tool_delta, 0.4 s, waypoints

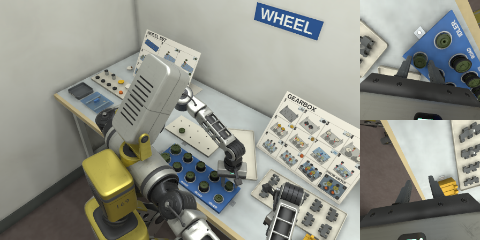R 320 924 454, 0 100 0, 78 0 63, 44. L 208 1002 687, 3 100 -1, -99 3 13, 43. Base. Camera 1045, 0 68 73, 100 0 0

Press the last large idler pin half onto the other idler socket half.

R500500500500500500500 L482512461
